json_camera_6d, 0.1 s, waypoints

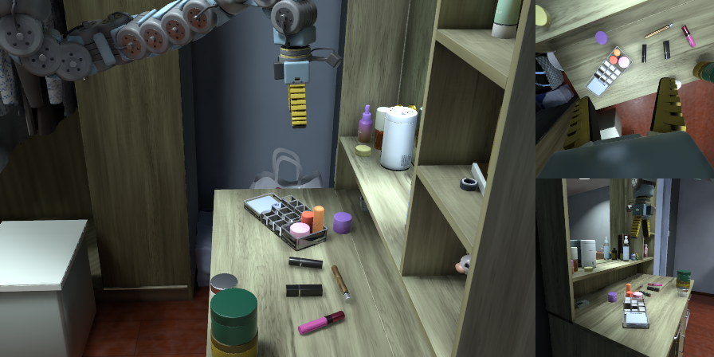R 65 -130 1267, 5 92 39, 2 39 -92, 92. Base. Camera 761, 1 -89 -45
{"arm": {"position": [0.065, -0.130, 1.267], "rotation": [0.999, -0.052, -0.002, 0.018, 0.393, -0.919], "gripper": 0.092}, "base": [0.000, 0.000, 0.000]}

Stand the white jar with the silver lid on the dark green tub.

{"arm": {"position": [0.065, -0.129, 1.267], "rotation": [0.999, -0.053, -0.003, 0.018, 0.390, -0.920], "gripper": 0.092}, "base": [0.004, 0.002, -0.058]}
